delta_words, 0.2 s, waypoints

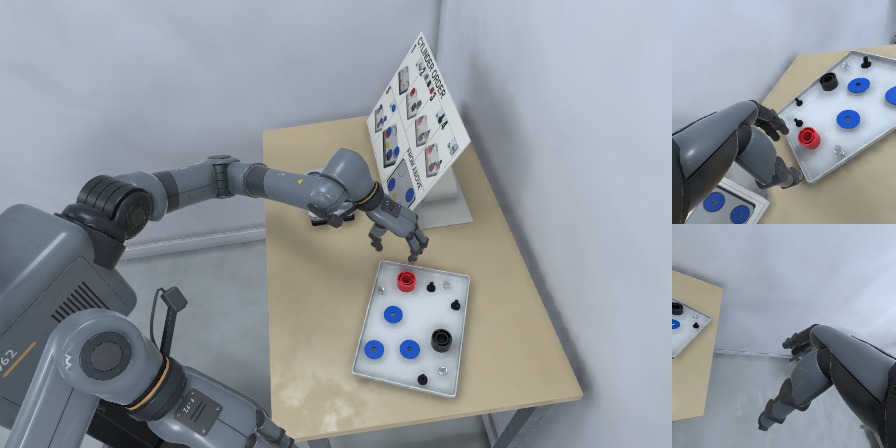R -166 606 160, 0 100 0, 89 0 -45, 96, tips 17 -13 122, 29 106 123, 6 107 125, -18 107 121. L 54 832 586, 0 100 0, -95 0 31, 56, tips 17 -11 124, 27 -83 125, 6 -83 125, -13 -40 67. Base. Camera 915, -7 78 62, 100 9 0

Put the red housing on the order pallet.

R right 0 tipaway 0 L right 17 down 8 near 28 ccw 1 open 1t500500500i500500500m500500500r500500500 B500500500
